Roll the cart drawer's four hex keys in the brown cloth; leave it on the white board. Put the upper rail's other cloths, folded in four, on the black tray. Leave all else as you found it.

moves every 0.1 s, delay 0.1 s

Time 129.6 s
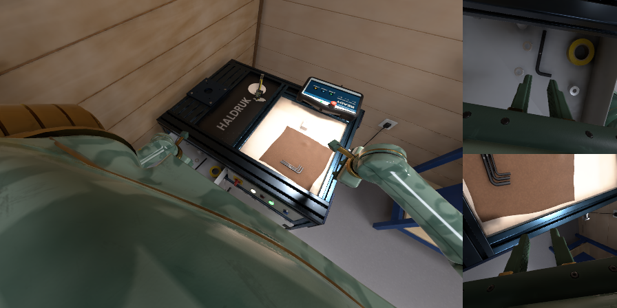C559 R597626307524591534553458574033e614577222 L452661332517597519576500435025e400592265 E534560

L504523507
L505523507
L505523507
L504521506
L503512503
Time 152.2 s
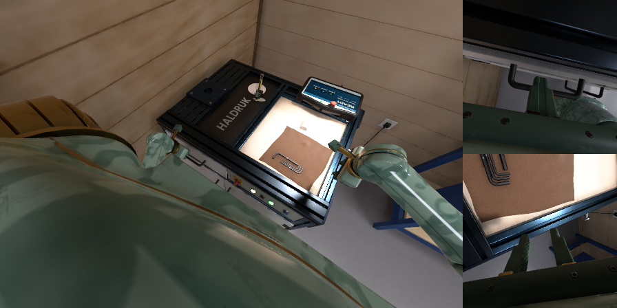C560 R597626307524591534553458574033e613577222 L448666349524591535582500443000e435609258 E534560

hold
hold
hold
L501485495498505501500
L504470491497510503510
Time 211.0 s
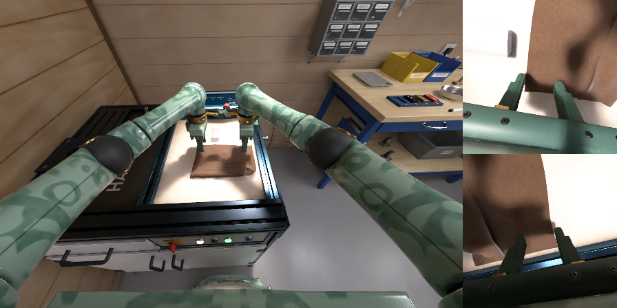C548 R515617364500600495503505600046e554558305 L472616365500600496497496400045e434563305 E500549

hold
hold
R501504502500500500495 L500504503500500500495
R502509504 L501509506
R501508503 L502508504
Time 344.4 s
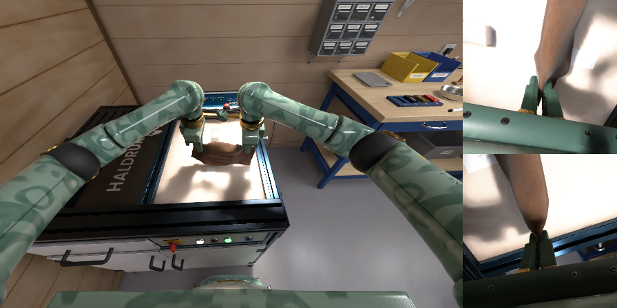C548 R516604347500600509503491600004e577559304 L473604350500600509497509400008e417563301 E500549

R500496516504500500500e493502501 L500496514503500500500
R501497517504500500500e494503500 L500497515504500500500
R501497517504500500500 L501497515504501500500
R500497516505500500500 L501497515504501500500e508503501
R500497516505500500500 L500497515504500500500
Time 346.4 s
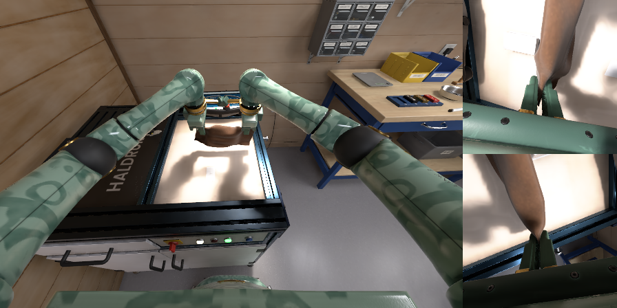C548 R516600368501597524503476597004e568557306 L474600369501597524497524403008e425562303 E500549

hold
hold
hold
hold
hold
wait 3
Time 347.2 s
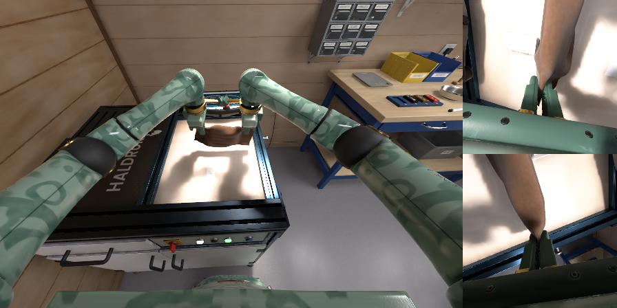C548 R516600368501597524503476597004e568557306 L474600369501597524497524403008e425562303 E500549

hold
hold
hold
hold
hold
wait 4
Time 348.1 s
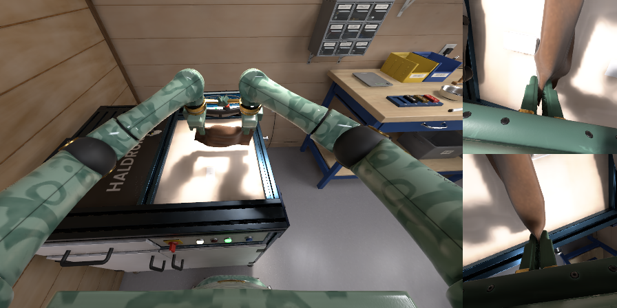C548 R516600368501597524503476597004e568557306 L474600369501597524497524403008e425562303 E500549

hold
hold
hold
hold
hold
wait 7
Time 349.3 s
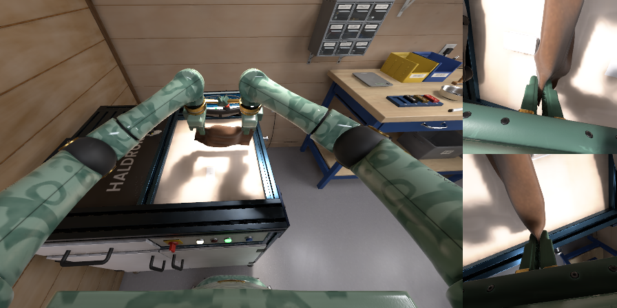C548 R516600368501597524503476597004e568557306 L474600369501597524497524403008e425562303 E500549

hold
hold
hold
hold
hold
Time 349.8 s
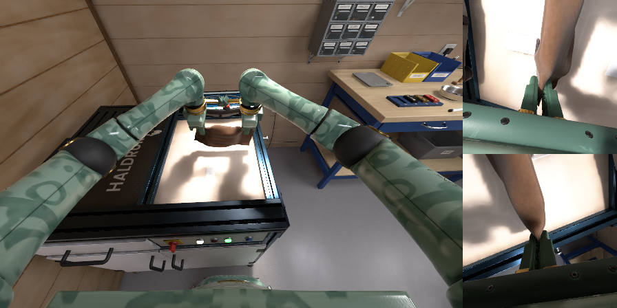C548 R516600368501597524503476597004e568557306 L474600369501597524497524403008e425562303 E500549

hold
hold
hold
hold
hold
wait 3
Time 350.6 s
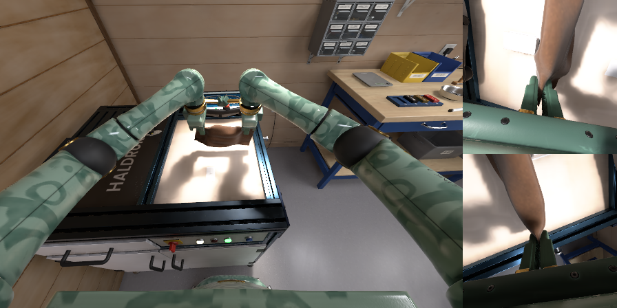C548 R516600368501597524503476597004e568557306 L474600369501597524497524403008e425562303 E500549

hold
hold
hold
hold
hold
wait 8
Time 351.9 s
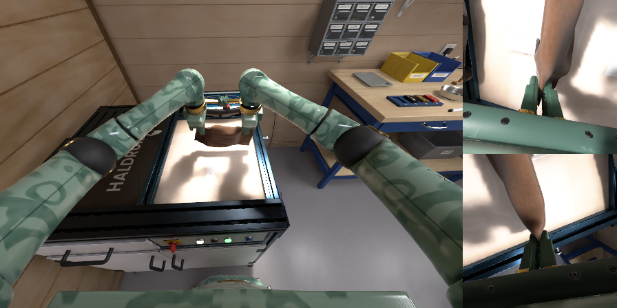C548 R516600368501597524503476597004e568557306 L474600369501597524497524403008e425562303 E500549

hold
hold
hold
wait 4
R500501501505500500500 L500501501504500500500
R500503503509500500500 L500503503509500500500
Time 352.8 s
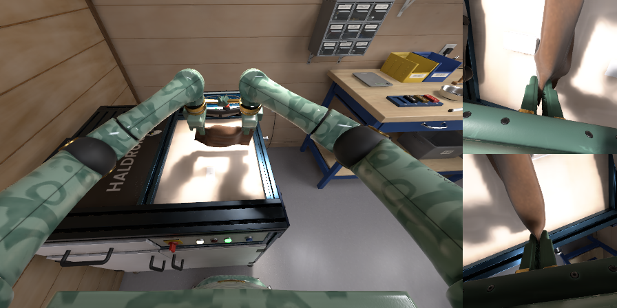C548 R516600368501597525503475597004e568557306 L474600369501597525497525403008e425562303 E500549

R500503503510500500500 L500503503511500500500
R500503503510500500500 L500503503510500500500
R500503503511500500500 L500503503510500500500
R500503503511500500500 L500503503511501499500
R500503503510500500500 L500503503511501499500
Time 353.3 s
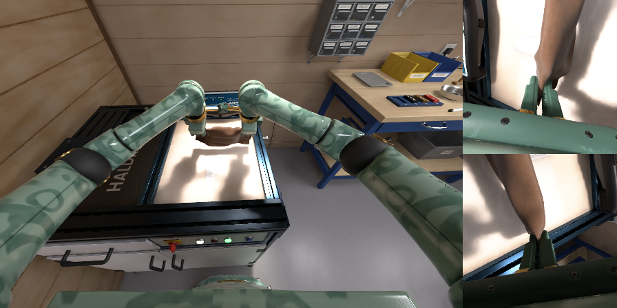C548 R516602370501590543503457590004e573562304 L474602371501590543497543410008e421567300 E500549

R500503502510500500500 L500503502510500500500
R500505498507500500500 L500504499507500500500
R500506494504500500500 L501506494503500500500
R500506493503500500500 L500506492502500500500
R500506493502500500500 L500506493502500500500
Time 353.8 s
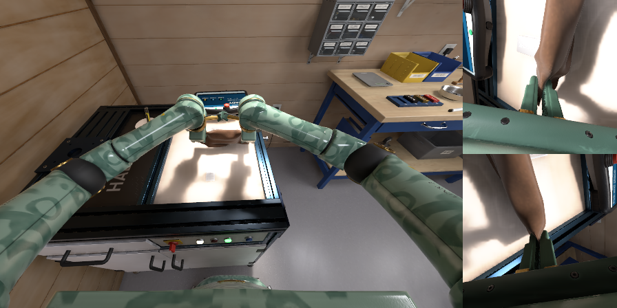C548 R516605370501584555503445584004e576566302 L474605371501584554497554416008e417572297 E500549

R500505492 L500505493
R500504493 L500503493501500500500
R500504493 L499503492
R500503493 L500503492
R500503493 L500503493
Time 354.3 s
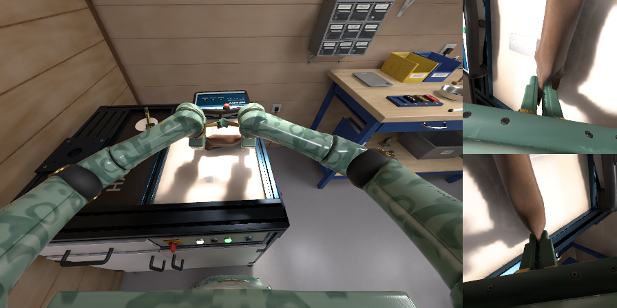C548 R516608366501583556503444583004e578568300 L473608367501583556497556417008e415575294 E500549

R500503493 L500503494
L499502496
hold
R500499499 L500499499
hold
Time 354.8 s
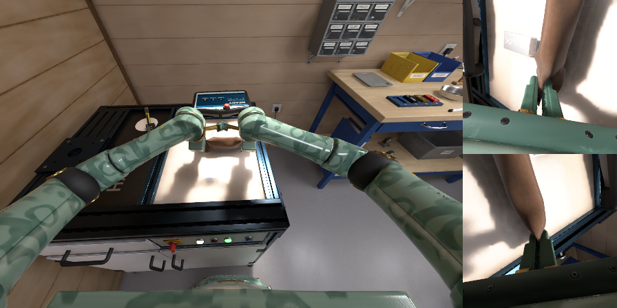C548 R516609364501583555503445583004e579569299 L473609365501583556497556417008e414576293 E500549

hold
hold
R500502497502500500500 L500502496501500500500
R500505494 L500504493502500500500
R500505492503500500500 L500505492502500499500
R499505492 L500506493502500499500
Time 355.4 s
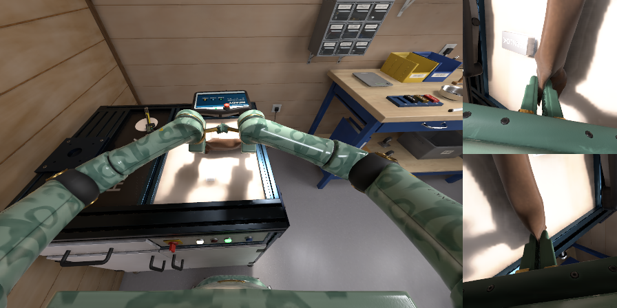C548 R516611363501582557503443582004e580571299 L473610364501582557497557418008e413577292 E500549

R500505493 L500506494501500500500
R500504494 L499505494
R500504494499500500500 L499505493498500501500
R500504494498500500500 L499506493
R500504494498500500500 L500506494498500500500
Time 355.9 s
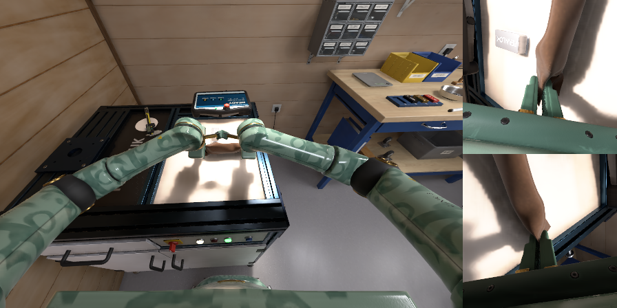C548 R516613359501582558503442582004e581573297 L473612360502581558498558419008e411579291 E500549

R499503494 L500506495498500500500
R499502497 L499505497
hold
hold
R500499499500500500500
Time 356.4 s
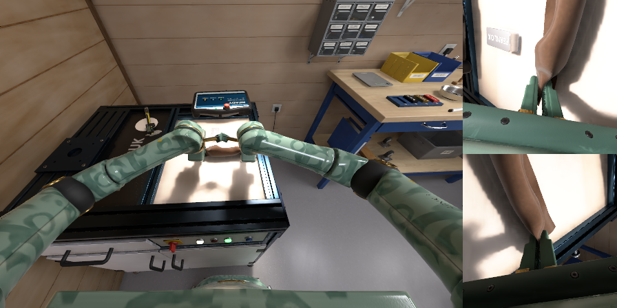C548 R516615357501583556503444583004e581574297 L473614358502583556498556417008e411579290 E500549

hold
hold
R500501498495500500500 L500502497495500500500
R500503495490500500500 L500504495490500501500
R500504494489500500500 L501505494488500501500
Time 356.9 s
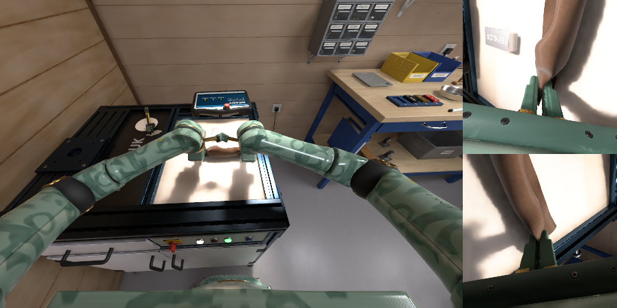C548 R516615357501585553502447584004e581573297 L473615358502584554498554416008e411579290 E500549

R501504494489500500500 L500504495488500500500
R500503496489500500500 L500504496489500500500
R500501498490500500500 L500503498490500500500
R500501499490500501500 L500502499490500500500
R500501499490500501500 L500501498489500501500
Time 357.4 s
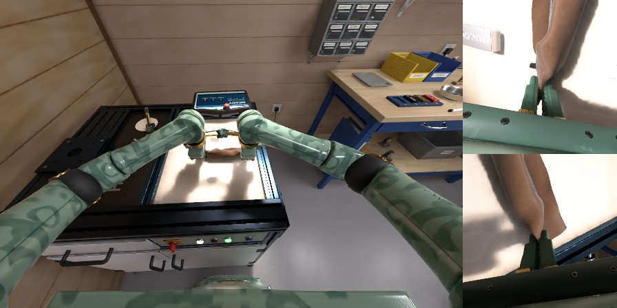C548 R516617354501594535502465594004e578571299 L473617355501594535497535406008e415576293 E500549

R500502498490500500500 L500501498489500501500
R500501498490500500500 L500502499490500500500
R500501499490500500500 L500502499490500500500
R500502499490500500500 L500501499491500501500
R500501499494500500500 L500501499494500500500
